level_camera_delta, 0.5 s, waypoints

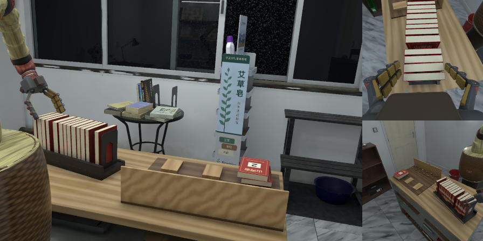R -547 400 1396, 50 82 -27, -45 -2 -89, 124. Base. Camera 588, 1 27 96, 100 -5 0

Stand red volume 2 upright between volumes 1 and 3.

R506480497501500500500 B500499500
